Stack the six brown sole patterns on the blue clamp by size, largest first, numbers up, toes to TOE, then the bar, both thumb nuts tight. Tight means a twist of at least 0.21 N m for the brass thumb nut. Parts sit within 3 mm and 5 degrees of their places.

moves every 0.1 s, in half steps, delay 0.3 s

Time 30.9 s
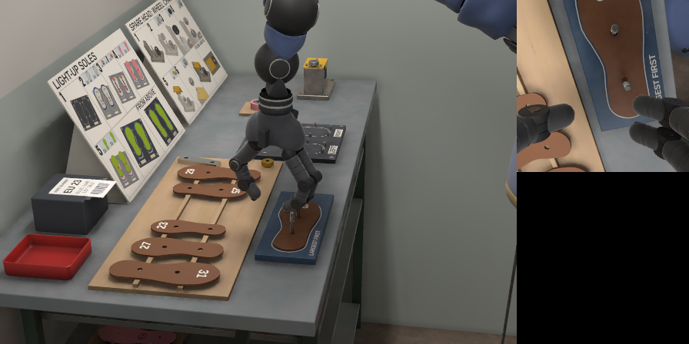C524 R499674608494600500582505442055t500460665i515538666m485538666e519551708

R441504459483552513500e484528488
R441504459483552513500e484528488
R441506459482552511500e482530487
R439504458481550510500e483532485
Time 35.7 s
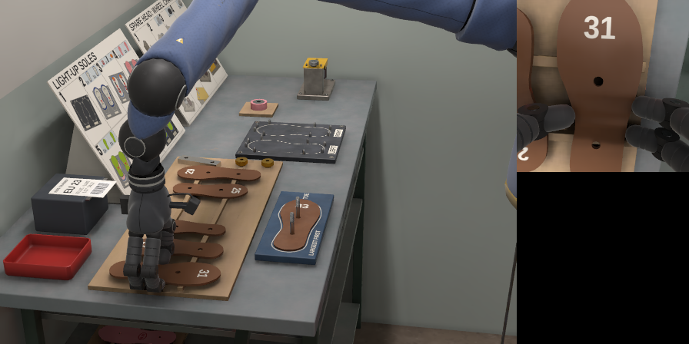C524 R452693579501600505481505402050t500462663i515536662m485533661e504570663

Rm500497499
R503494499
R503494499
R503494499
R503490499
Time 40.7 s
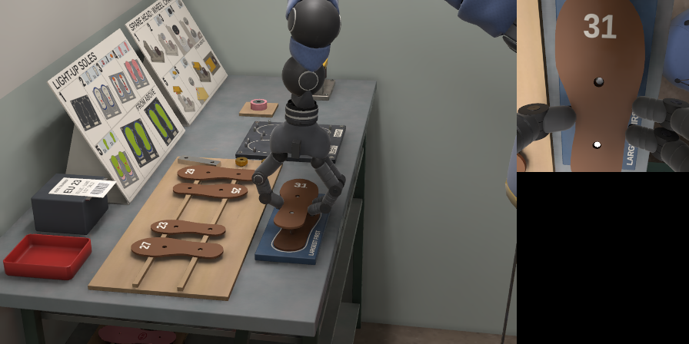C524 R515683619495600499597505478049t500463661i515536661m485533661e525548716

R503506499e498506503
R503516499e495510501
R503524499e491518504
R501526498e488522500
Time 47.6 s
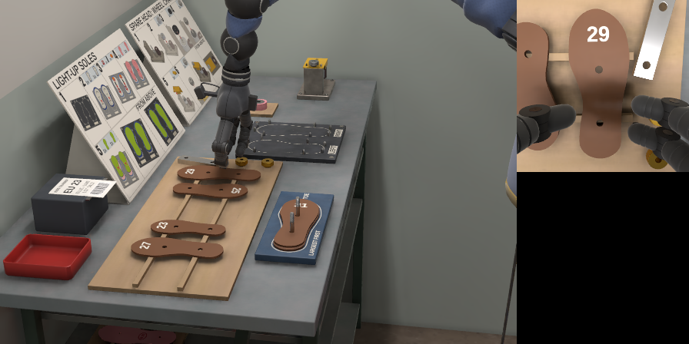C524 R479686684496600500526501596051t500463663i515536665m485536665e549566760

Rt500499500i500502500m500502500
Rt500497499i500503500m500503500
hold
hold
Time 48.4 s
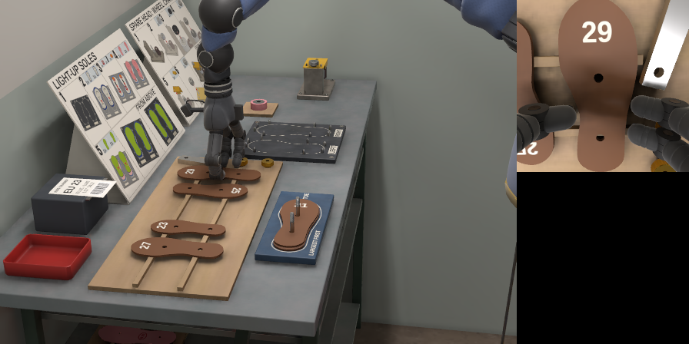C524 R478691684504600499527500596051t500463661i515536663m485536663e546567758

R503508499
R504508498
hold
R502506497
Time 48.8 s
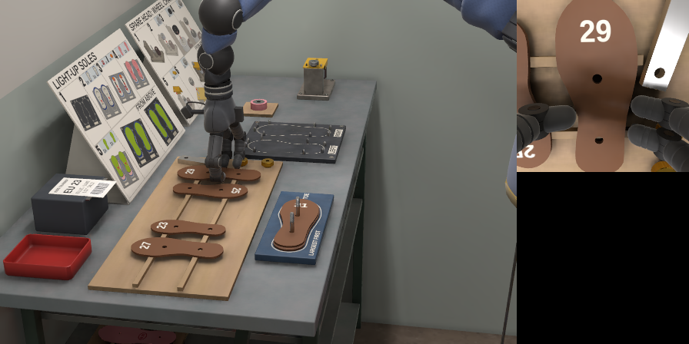C524 R478692685504600499527499596051t500463661i515536663m485536662e546567758

Rm500501503
hold
Rt500505497i500496497m500495500
Ri500495497m500494500
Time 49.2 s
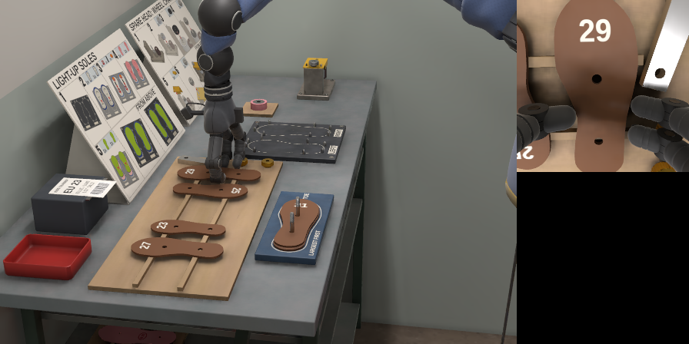C524 R478693685505600500526499596051t500462661i515536663m485536661e545567757

hold
Rt500498500i500501500m500495500
Ri500502501m500495501
Rt500500501i500499500m500500501
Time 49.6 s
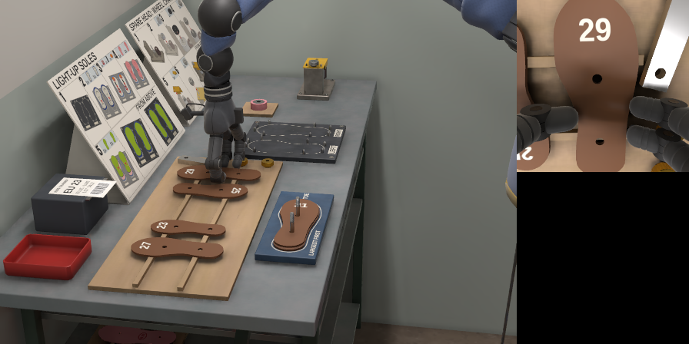C524 R478693685505600500526499596046t500465659i515534661m485533660e545568757

Rt500503500i500498499m500499500
Ri500497499
Rt500503499i500497499
hold
hold
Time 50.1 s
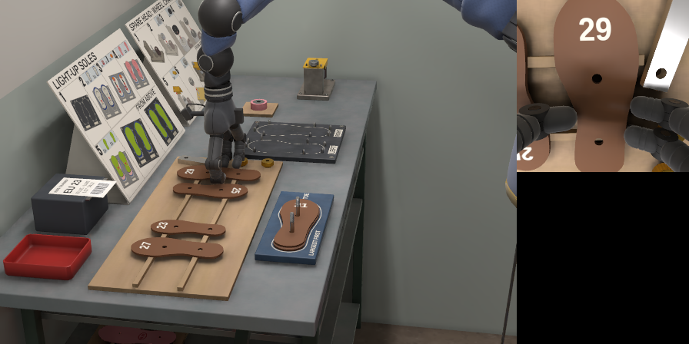C524 R478693685505600499526499596047t500464660i515535661m485532659e545568758

R501500498
R503498499
hold
R501496498
hold
R501494498
R504490498i500498499
R504484498
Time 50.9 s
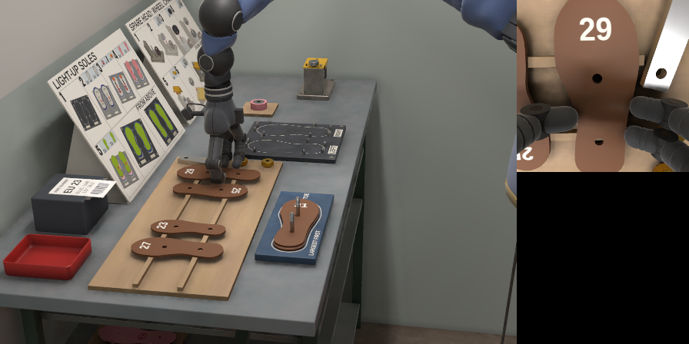C524 R478693685504600499527500596046t500465659i515534661m485532659e546568758

R503474499t500503498i500497499m500497500
R503468499t500504498i500496499m500496500
R503476499m500495500
Rt500503499i500496499
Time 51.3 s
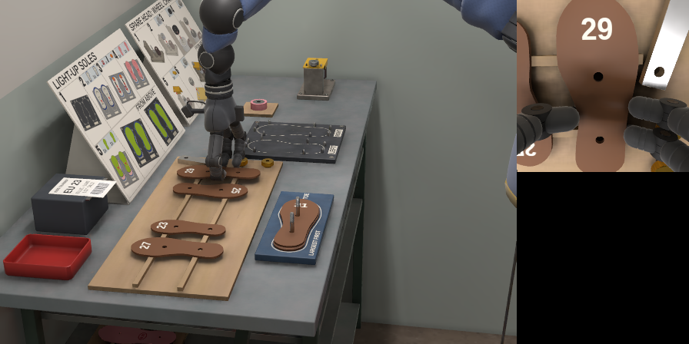C524 R478691684504600499527500596044t500466659i515533660m485532659e546567758

Rt500503499i500497499m500497499
Rt500499502i500500501m500500501
Rt500503502i500496501m500496501
hold
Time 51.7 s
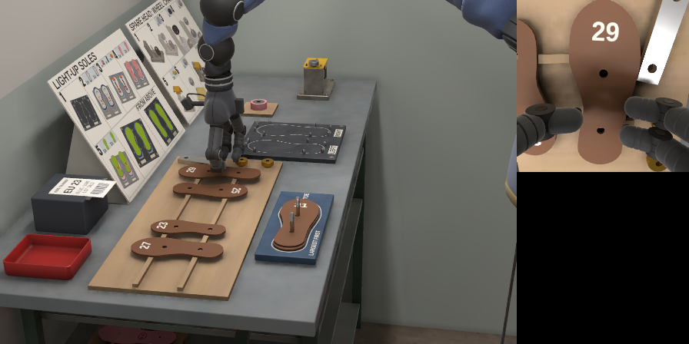C524 R479688685504600499527500596035t500470657i515529659m485527659e547566759

Rt500505500i500495500m500495500
Rt500504500i500495500m500495500
Rt500503500i500495500m500495500
Rt500503500i500495500m500495500
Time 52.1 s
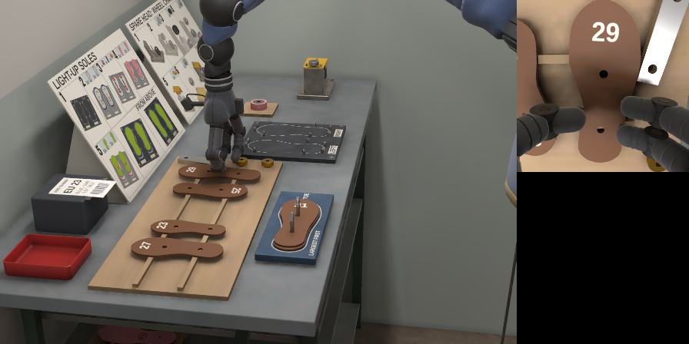C524 R478688685504600499527500596028t500473659i515525660m485523660e547566759

Rt500503500i500495500m500495500
Rt500504500i500495500m500495500
Rt500504500i500495500m500495500
Rt500504500i500495500m500495500
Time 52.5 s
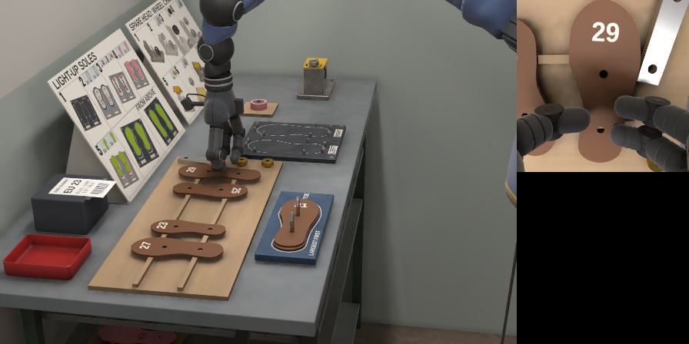C524 R478688685504600499527500596019t500477659i515519660m485518660e547566759

Rt500504499i500495500m500495500
Rt500505499i500495500m500495500
Rt500505500i500495500m500496500
Rt500500501i500502500m500504500
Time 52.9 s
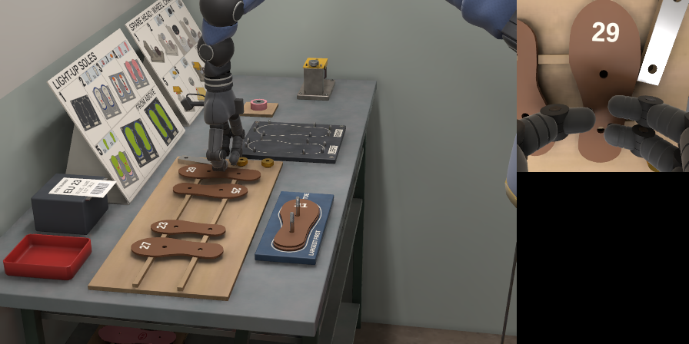C524 R478688685504600499527500596007t500482659i515513660m485511660e547566759

Rt500490500i500513500m500515500
Rt500481500i500520500m500523500
R501498498500502500500t500479503i500520503m500523503
Ri500516503
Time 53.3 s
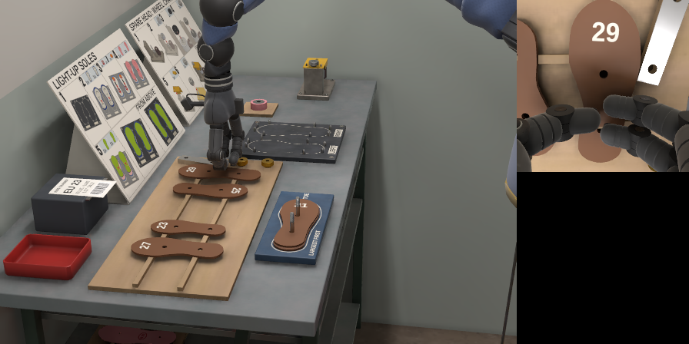C524 R478688685504600499527500596003t500485659i515511660m485510660e547566759

R500498500501502498500
R502498501501504498500
R501498498501504498500
R501498498501504498500
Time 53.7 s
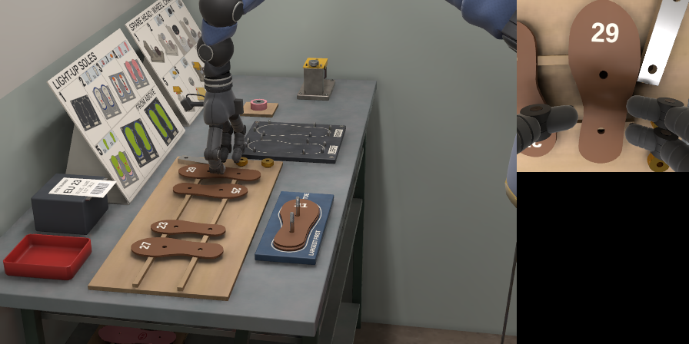C524 R478688685505600499528500596050t500463662i515535663m485535663e547566758

R500498500
R502500501501504498500
R502500501499504497500
R501498498499504497500
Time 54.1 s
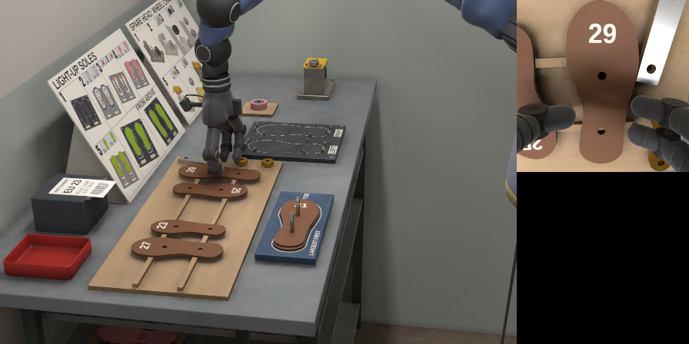C524 R478688685506600499530499595051t500462662i515536663m485536663e546566758

R501498498501504498500
R501498498
R501498498501504498500
hold
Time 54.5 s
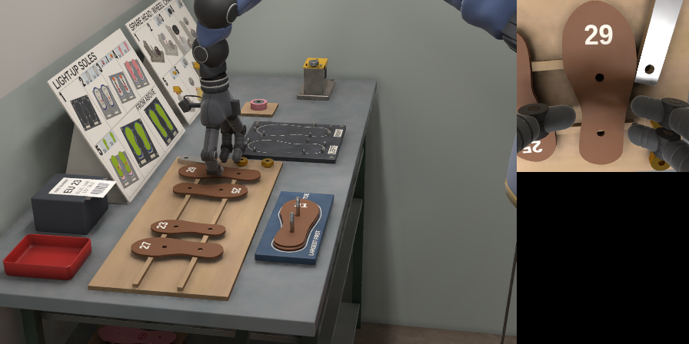C524 R478689685507600499533499594051t500462662i515536663m485536663e546567757

R500498500
R500498500500502500500
R501504498
R503510499500502500500
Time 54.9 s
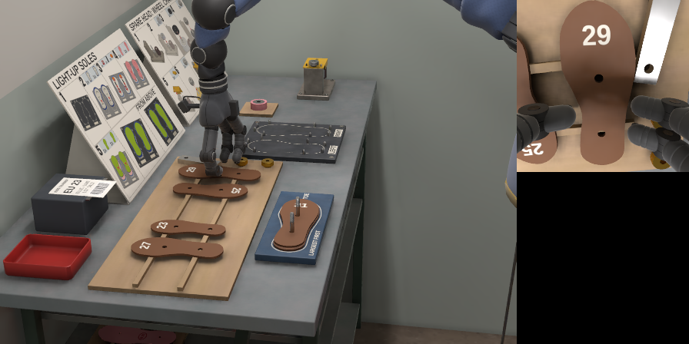C524 R478689685509600499535498594051t500462662i515536663m485536663e545567757

R503510499
hold
hold
hold
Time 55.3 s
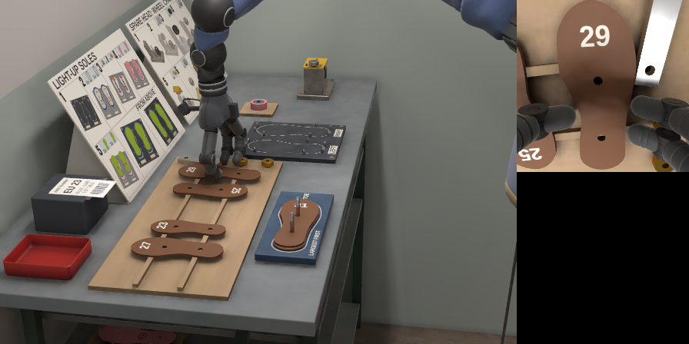C524 R478691686509600499536498593051t500462662i515536663m485536663e545567757

R504500498
R505506499
R504510500
R504508500
R503508499t500500499m500501501
hold
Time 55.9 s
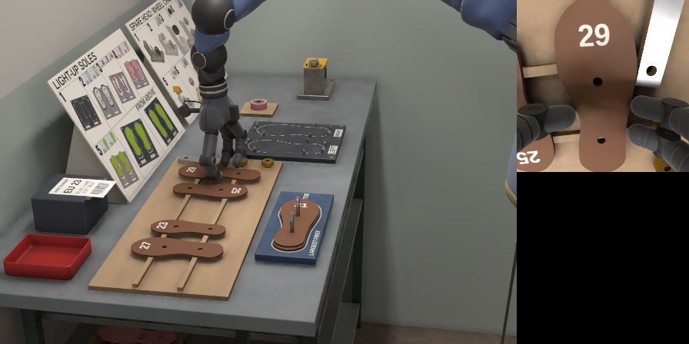C524 R478692685509600499536498593051t500462662i515536663m485536663e544568757

R504506498500500500500
Rm500502503
hold
R503506499m500502504
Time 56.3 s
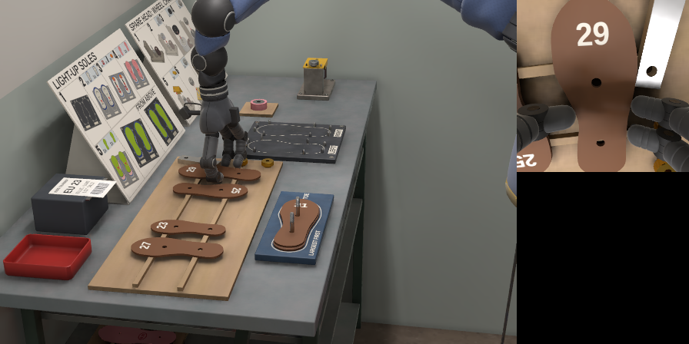C524 R478693686509600500536497593051t500462661i515536663m485536661e544569757

Rt500505497i500496497m500496500
Rt500506497i500495497m500495499
Rt500501500i500501500
R502504497i500501501m500499500
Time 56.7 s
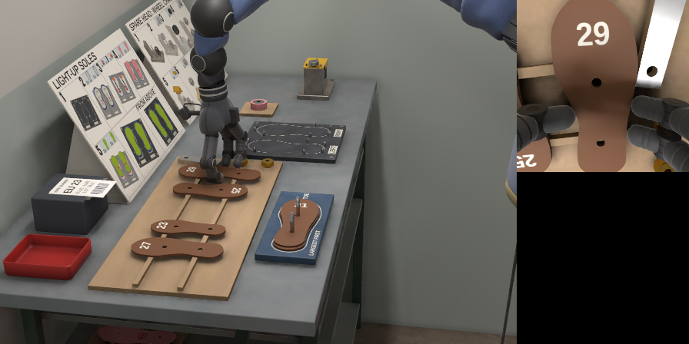C524 R478693686510600500536497593051t500462661i515536663m485536661e544569756

Rt500501500i500498499
Rt500503499i500496498m500499500
Rm500498500
Rt500504499i500496499m500497500
R504500498t500504499
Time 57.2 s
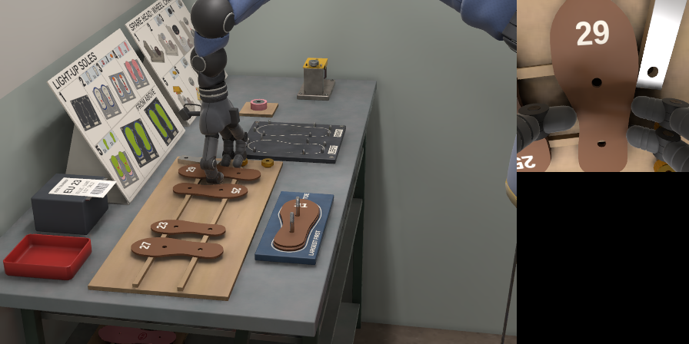C524 R478694686509600500536497593048t500464660i515535661m485534659e544569756

Rt500505498i500495498m500497500
R502498497m500497500
hold
R503496499
R503496499t500502499i500497499m500499501
R503494499
R502490497
R502484497
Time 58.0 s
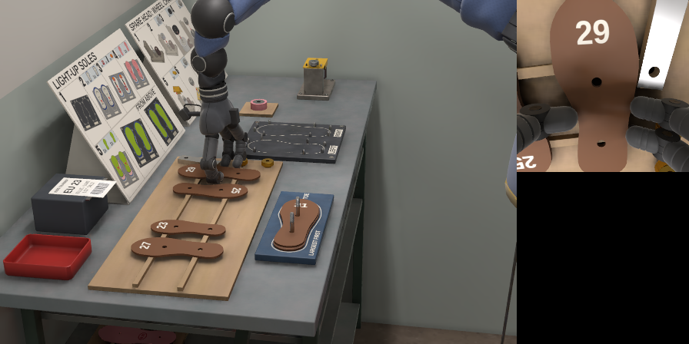C524 R478693686509600500536497593047t500465659i515535661m485533659e544569757

R503474499t500502499m500498499
R503468499t500504499i500496499m500496499e505486499
R501476498t500504499m500496499
R502488497t500504499i500496499m500496499
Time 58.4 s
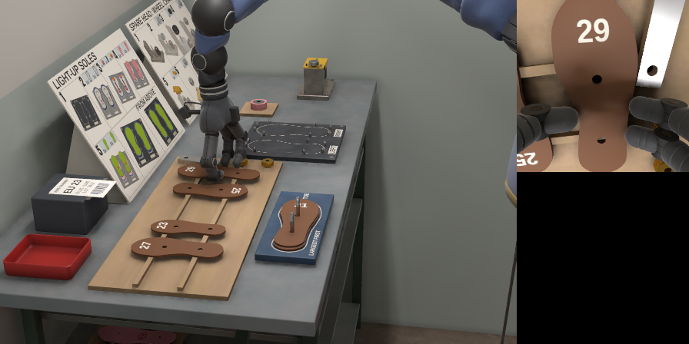C524 R478691686509600499536497593044t500466658i515533660m485533660e545568757

Rt500504499i500497499m500496499
Ri500497500m500497500
Rt500503500i500497500m500497500
hold
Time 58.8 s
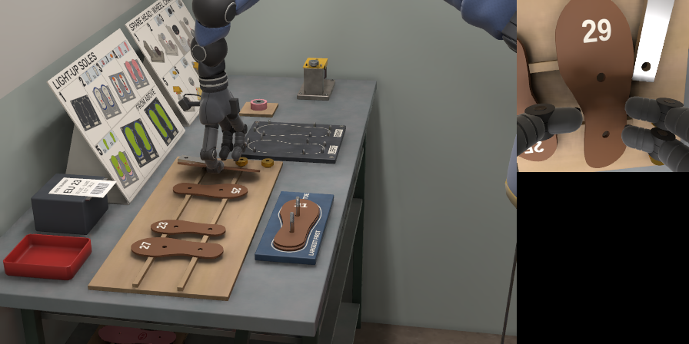C524 R478688686509600499536497593036t500470657i515529659m485528659e546566757

Rt500503500i500497500m500498500
Rm500498500
Rt500503499i500498500m500497500
Rt500503499i500498500m500497500
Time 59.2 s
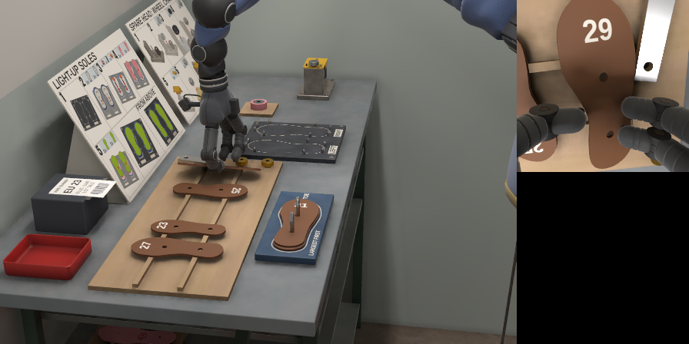C524 R478688686509600499536497593030t500473657i515526659m485525659e545566757

Ri500497500m500497500
Rt500502500
Rt500502500i500497500m500498500
Rt500503500m500498500
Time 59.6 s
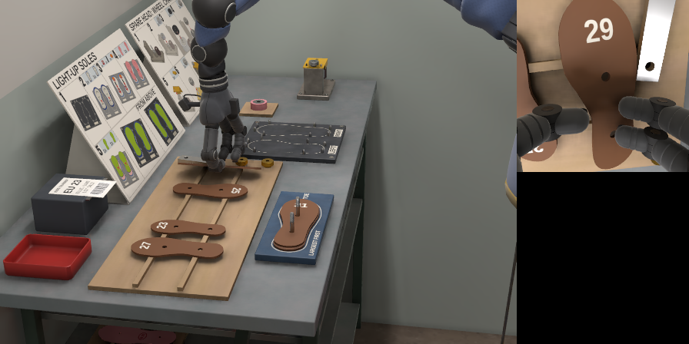C524 R478688686509600499536497593024t500476657i515523659m485522658e545566757

Ri500498500m500498500
Rt500503500i500498500m500497500
Ri500498500
Rt500503499i500497500m500498500
Rm500498500
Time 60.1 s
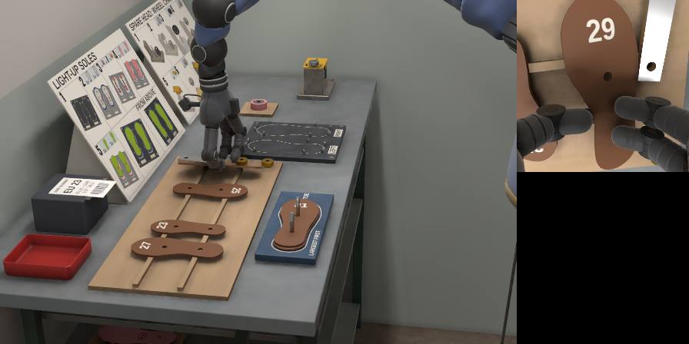C524 R478688686509600499536497593018t500479657i515520659m485519658e545566757

Rt500502499i500498500m500498500
Rt500502500i500498500m500498500
Rt500502500i500498500m500498500
Rt500502500i500498500m500498500
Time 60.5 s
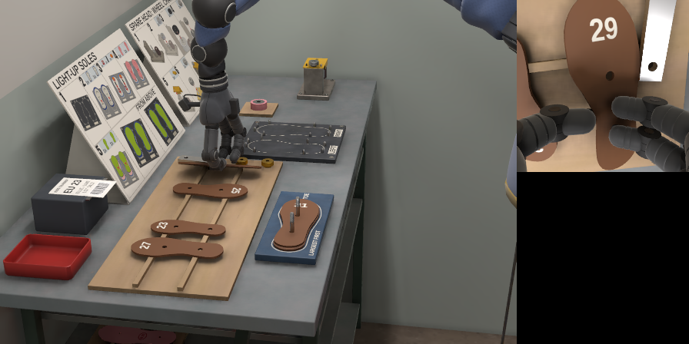C524 R478688686509600499536497593012t500482656i515517659m485516658e545566757

Rt500502500i500498500m500498500
Rt500502500i500498500m500498500
Rt500502500i500498500m500498500
Rt500502500i500498500m500498500
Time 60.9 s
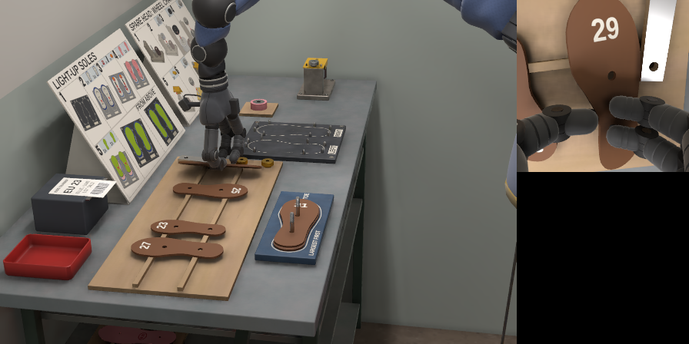C524 R478688686509600499536497593008t500484657i515515659m485514658e545566757

Rt500502500i500498500m500498500
Rt500501500i500499500
R502496497i500500501m500500501
R499496495m500500501
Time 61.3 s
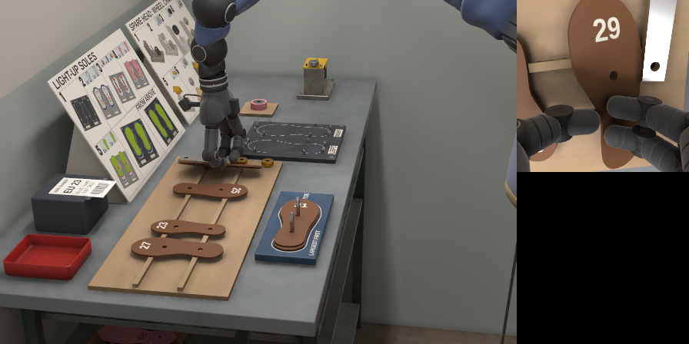C524 R478688686509600499536497593004t500486657i515513659m485512658e545566757

R496498491
R495498488t500501500i500499500m500499500
R495498485t500502499m500498500
R491498483t500502499m500499500
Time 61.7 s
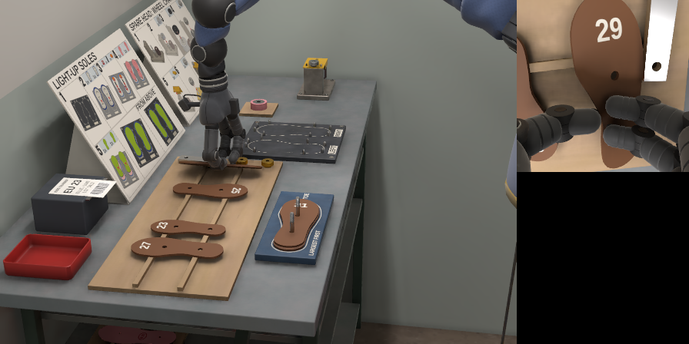C524 R478688685509600499536497593003t500487657i515512659m485512659e545566756

R491498483
R491498483
R491500483t500503498i500498500m500499500
R493502484
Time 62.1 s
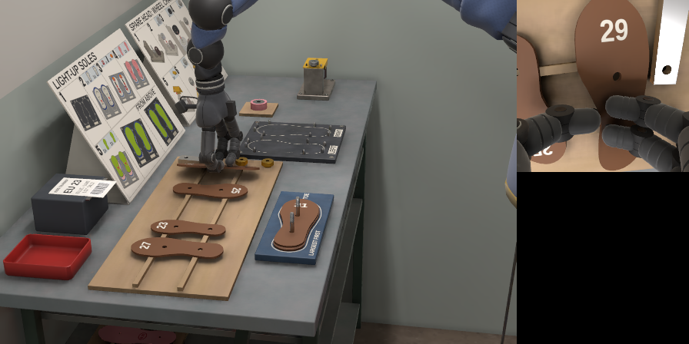C524 R476688683509600499536497593002t500486658i515512659m485510659e543566754

R496504486
R498504487t500504498m500499500
R501504491
R501502494
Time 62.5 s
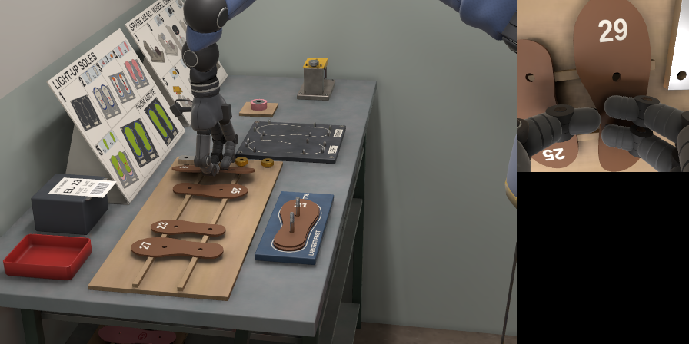C524 R474689680509600500536497593001t500486659i515510658m485510659e540566751

hold
hold
hold
Rt500501498i500502501m500502501
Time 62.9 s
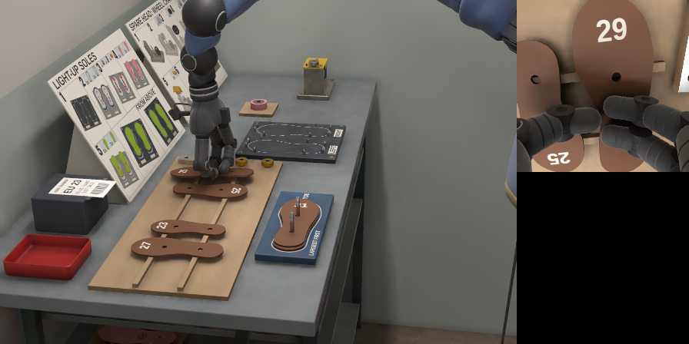C524 R473690678509600500536497593000t500487659i515510658m485509658e539566750

Rt500491501i500512504m500512504
Rt500481502i500517504m500516504
Rt500478502i500523505m500522504
Rt500484501i500517502m500518502
Ri500511501
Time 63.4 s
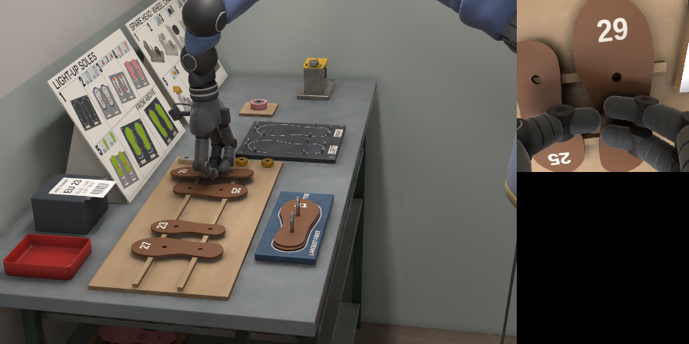C524 R473690678509600499536497593004t500485659i515512658m485512659e539566750

Rm500506500
hold
hold
hold
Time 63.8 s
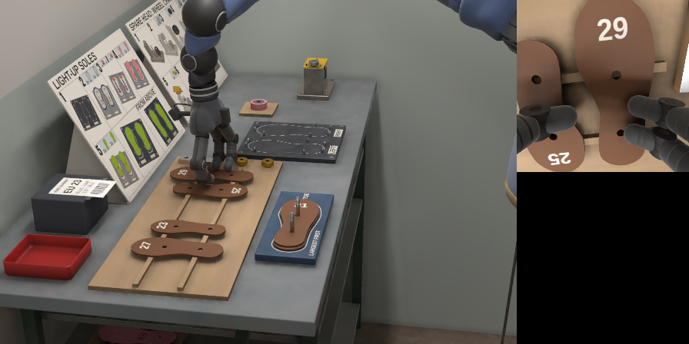C524 R473690678509600499536497593048t500463661i515534663m485534663e539566750

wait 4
R503494499
R503492502499498502500
R502490504501496503500
R503492506500496504500
R505492507501494505500
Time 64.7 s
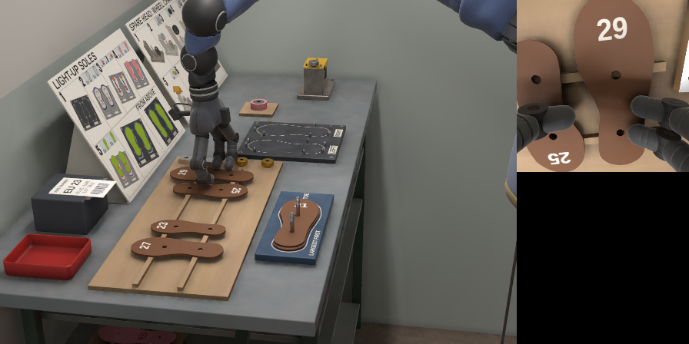C524 R473690678509600499536498593052t500462661i515536663m485536663e539566751

R507492508501494505500
R507492508500494507500
R506494510499492506500
R506496510500492504500
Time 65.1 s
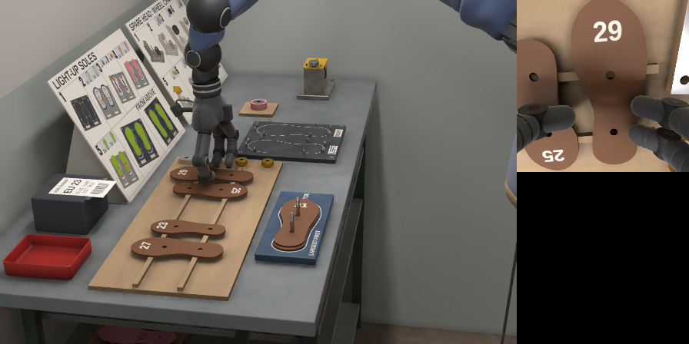C524 R474689680506600500532498595052t500462661i515536663m485536663e541566752

R505496507500494504500
R503498506501496505500
R503496506
hold
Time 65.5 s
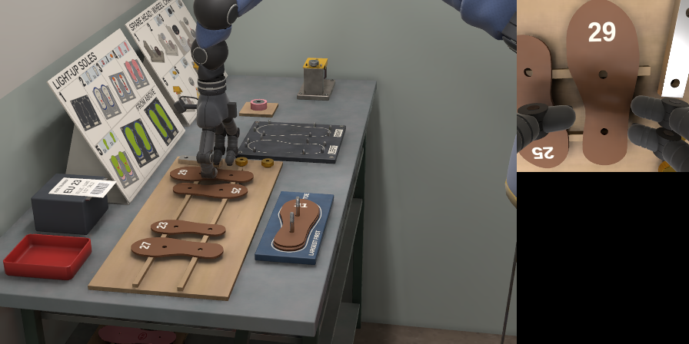C524 R474689682502600500528500596052t500462661i515536663m485536663e544566756

hold
hold
R504504498
R504510498500502500500e497504498
R503512499
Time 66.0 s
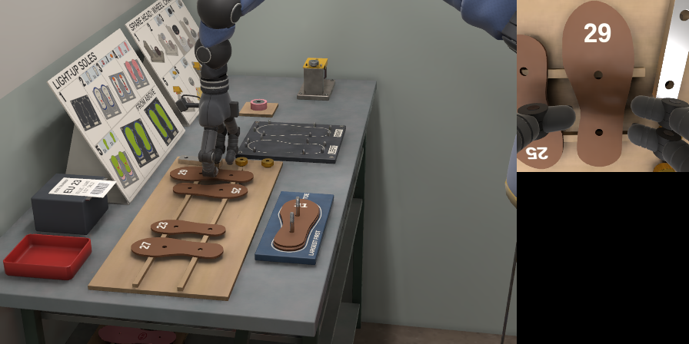C524 R474688683500600500526500596052t500462661i515536663m485536663e546567757

R501512498
R503512499
R503510499
R501504498
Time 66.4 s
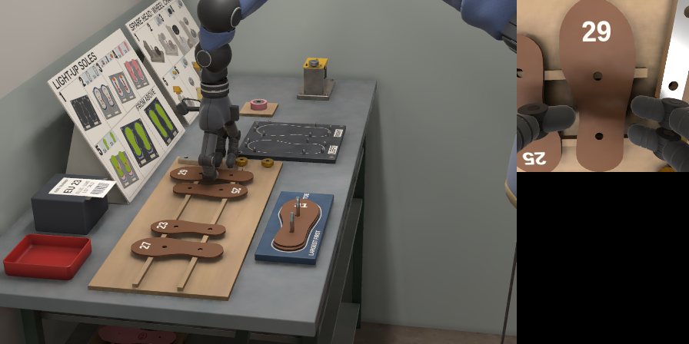C524 R475691683500600500527500596052t500462661i515536663m485536663e545567757

R501502498
hold
hold
Rt500506497i500496497m500496497
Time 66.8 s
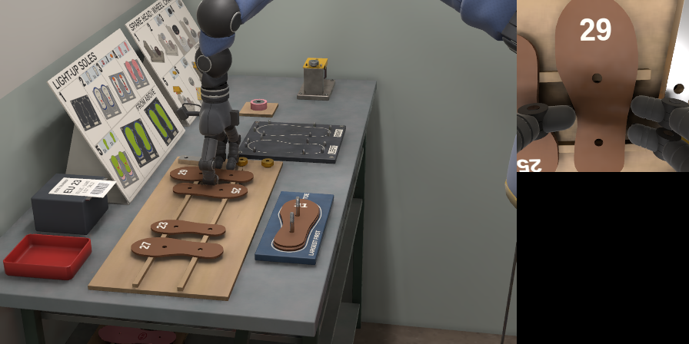C524 R475693683500600500527500596052t500462661i515536663m485536663e545568757

Ri500495497m500495497
Rt500500499i500500499
Rt500499500i500500501m500500501
Rt500502500i500498500m500499500
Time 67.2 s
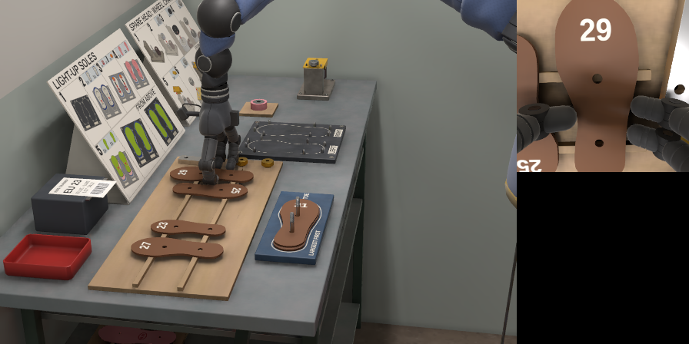C524 R475693683500600500527500596048t500464660i515535662m485535661e545568757

Rt500505499i500496499m500498500
Rt500505499
Ri500496499m500497499
hold
R503496499
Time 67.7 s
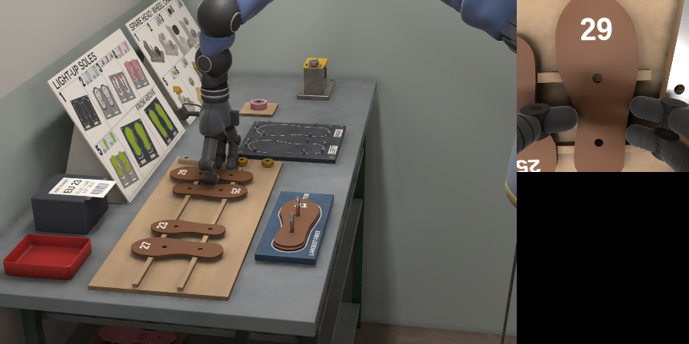C524 R475693683500600500527500596046t500465659i515534662m485533661e545568757

hold
R504494498
hold
R501494498
R501494498i500496498
R501488498t500504498i500495497m500497498
R501482498
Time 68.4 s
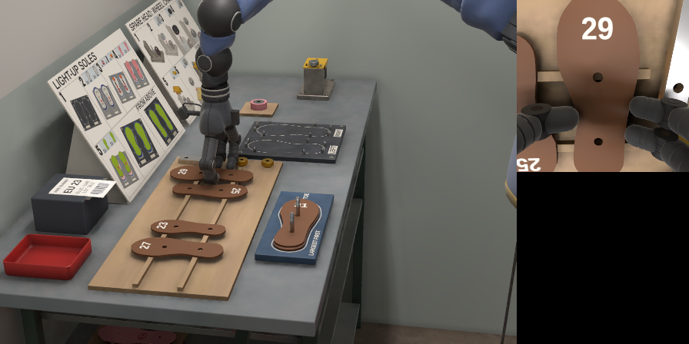C524 R475693683500600500527500596045t500466659i515534662m485533661e545568757

R504474498
R504470498i500496499
R504476498m500498500
hold
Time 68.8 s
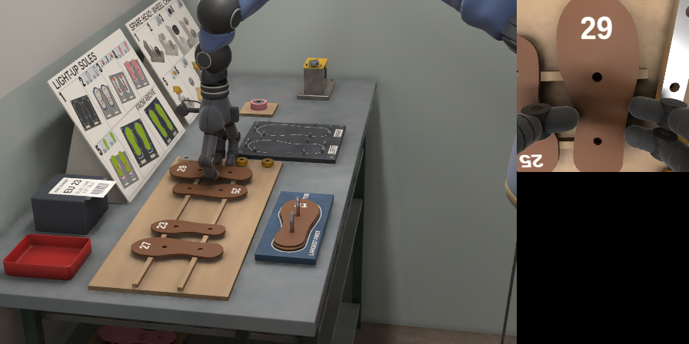C524 R474691683500600500527500596044t500466659i515533660m485532660e545567757

R501496498
hold
hold
R503486499500502500500
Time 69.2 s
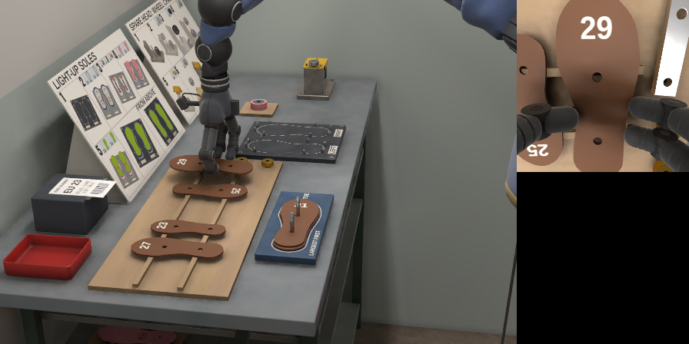C524 R475687683500600500527500596044t500466659i515533660m485532660e546566757

R504472498500506500500
R507450492499516502500e511482502
R512438484501526503500
R528438461501538503500
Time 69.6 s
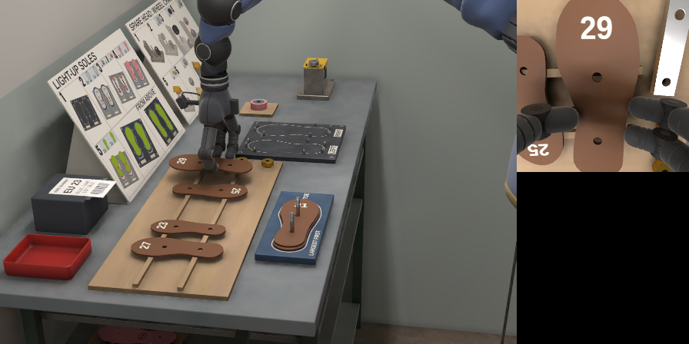C524 R475685683500600500529500596044t500466659i515533660m485532660e547565758

R540450435499548502500
R549470420499552502500e484488479
R553488417499554502500e478490474
R552498419498556503500e477494473
